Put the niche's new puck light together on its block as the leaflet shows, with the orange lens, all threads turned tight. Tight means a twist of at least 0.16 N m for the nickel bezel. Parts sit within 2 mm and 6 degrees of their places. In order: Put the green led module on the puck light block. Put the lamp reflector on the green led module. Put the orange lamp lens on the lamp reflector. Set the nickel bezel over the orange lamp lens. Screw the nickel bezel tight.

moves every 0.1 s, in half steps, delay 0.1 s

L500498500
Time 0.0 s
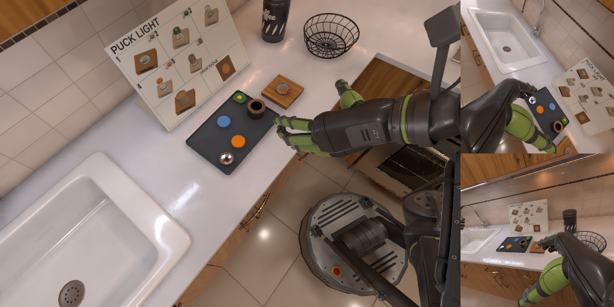C564 R631595367441562448427488568096t515488623i521606624m504606625r487607622l472604602e712633398 L530581312480556580585469543096t515512623i521394624m504394625r487393622l472396602e555580218

B500503501
R500498502 B501511504
R498498500 L498500500 B503521509
B504532513
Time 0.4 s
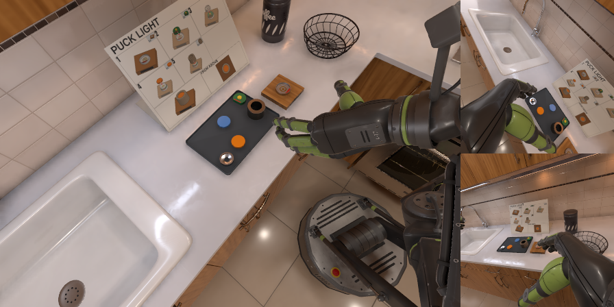C564 R629595367441561447427488567096t515488623i521606624m504606625r487607622l472604602e710633397 L529580311479556580584469544096t515512623i521394624m504394625r487393622l472396602e554580216

B505542517
B505550520
B506555522
B506559524
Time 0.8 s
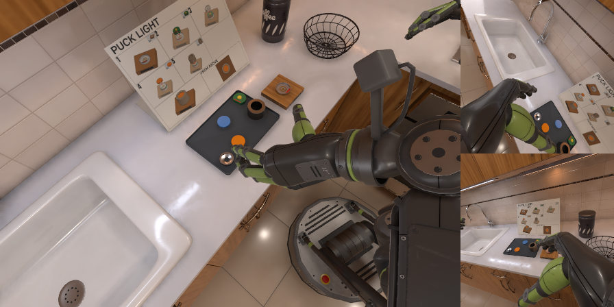C564 R606595358445562444423488563096t515488623i521606624m504606625r487607622l472604602e689633394 L508581297475556579582469548096t515512623i521394624m504394625r487393622l472396602e541580206

B506561525
B506562525
B506560524
B506556522
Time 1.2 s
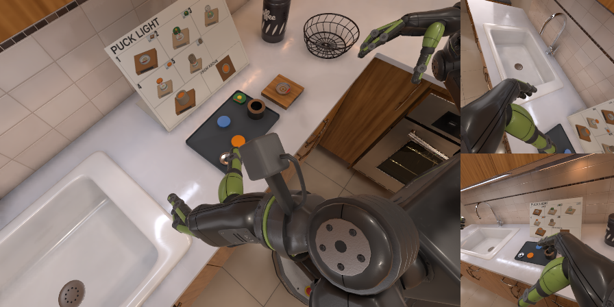C564 R576595345449562440419488557096t515488623i521606624m504606625r487607622l472604602e657634387 L484581277469556577578469554096t515512623i521394624m504394625r487393622l472396602e524580189

B506550520
B505543517
B504534514
B503525510
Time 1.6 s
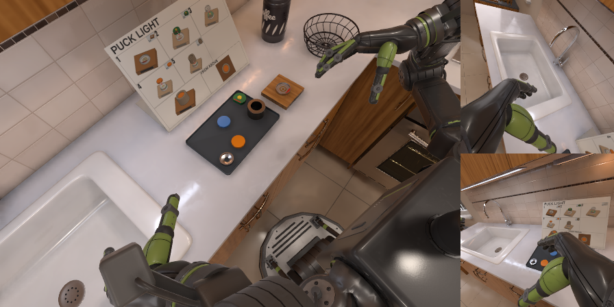C564 R553595333453562437416489552096t515488623i521606624m504606625r487607622l472604602e631634379 L465581260465556575575468558096t515512623i521394624m504394625r487393622l472396602e509580173

B501514506
hold
hold
hold
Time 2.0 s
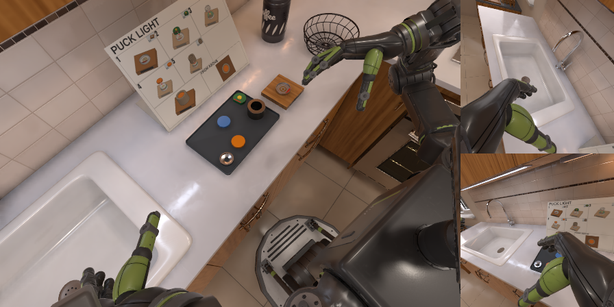C564 R548595330454562437415488551096t515488623i521606624m504606625r487607622l472604602e622634376 L461581255464556575574469559096t515512623i521394624m504394625r487393622l472396602e505579168

hold
hold
hold
hold
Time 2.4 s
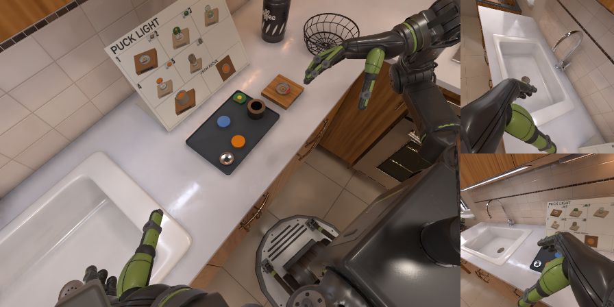C564 R548595330453562437415488551096t515488623i521606624m504606625r487607622l472604602e622633376 L461581255464556575574469559096t515512623i521394624m504394625r487393622l472396602e505580168

hold
hold
Rm500499500
Ri498500500m500488501r500494501l500499500
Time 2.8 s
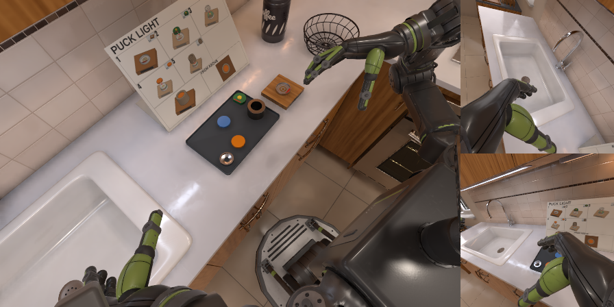C564 R548595330453562437415488551096t515488623i521606624m504606625r487607622l472604602e622633376 L461581255464556575574469559096t515512623i521394624m504394625r487393622l472396602e505580168

Ri496500500m500457488r500467498l502482507
Ri495500500m502442464r502438474l505451500
Rm502455454r502444453l507437475
Ri498500500m502479464r503467451l505454453
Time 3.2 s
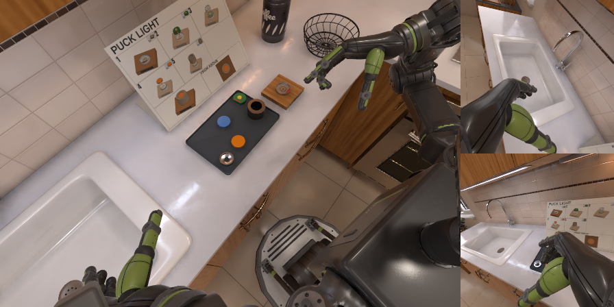C564 R548595330453562437415488551077t515488623i517605624m504554604r487557610l474570608e622633376 L461581255464556575574469559096t515512623i521394624m504394625r487393622l472396602e505580168

Rr502492471l503482460
Rm500498493l500499479
Rm500499496l501500496
R495500497489498496500t500510501i499489501r500501496l501501496
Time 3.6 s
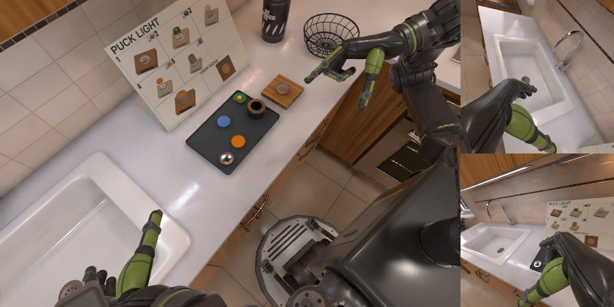C564 R548595330453562437415488551072t515488623i516605624m506544577r490539570l478538562e622633376 L461581255464556575574469559096t515512623i521394624m504394625r487393622l472396602e505580168

R482504492469492488500t500512501
R477506487449486485500t500513501i500487501l500501498
R484502481439486485500t500512500i500487500
R495496479433490486500t500504501i500496501m500500499
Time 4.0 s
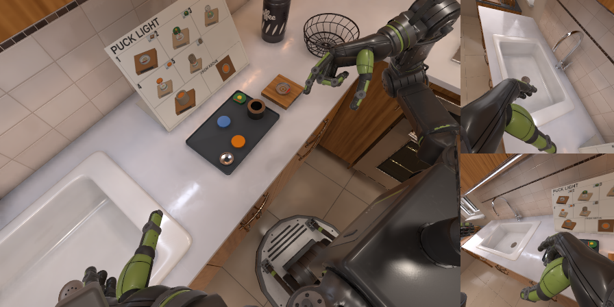C564 R545595327463546419412509546052t515501624i515592625m506543575r490540567l479539560e619637376 L461581255464556575574469560096t515512623i521394624m504394625r487393622l472396602e505580168

R504490481432492488500t500514500i500486500m500500497r500500498l500500499
R507486486432494490500t500504500i500497500m500500499r500500499l501500500
R507482494433494492500t500502499i500498499l500500501
R507480503433496492500t500499500i500503500r500500501l500500501
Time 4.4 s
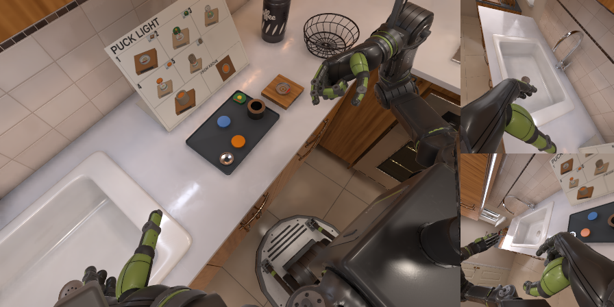C564 R546591322470504405411536529036t515511625i515581626m506543573r490540565l479539559e618647373 L461581255464556575574469559096t515512623i521394624m504394625r487393622l472396602e505580168

R506478511433498492500i500501500m500500501
R507478521433500492500
R505478530433502492500t500501500
R502480538431502493500
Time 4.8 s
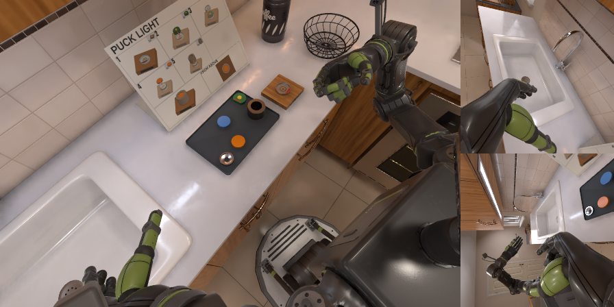C564 R547584327469454417415552503038t515510625i515583626m506543574r490540566l479539560e621660368 L461581255464556575574469559096t515512623i521394624m504394625r487393622l472396602e505580168

R500482547431502493500
R500484555431502493500
R498488564433504492500
R495494571433504494500
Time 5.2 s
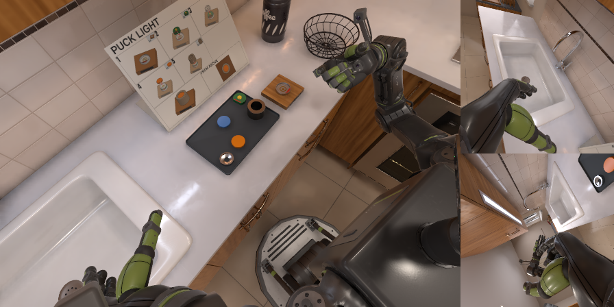C564 R547580337465424445417553480038t515510625i515583626m506543574r490540566l479539560e625666364 L461581255464556575574469559096t515512623i521394624m504394625r487393622l472396602e505580168

R493500577431504495500
R491506582431504495500
R488510587433504494500
R485516589433506492500
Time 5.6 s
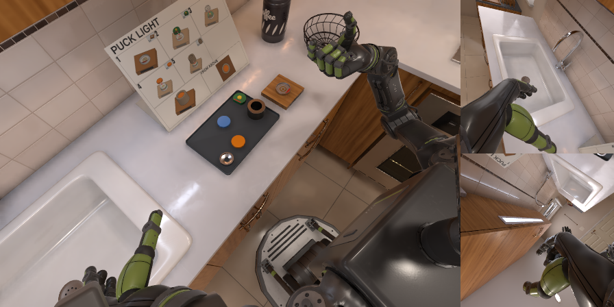C564 R545579356460409489419541458038t515510625i515583626m506543574r490540566l479539560e631670360 L461581255464556575574469559096t515512623i521394624m504394625r487393622l472396602e505580168

R483522592431506493500
R481528590431504495500
R479532589431504495500
R476536587433504494500
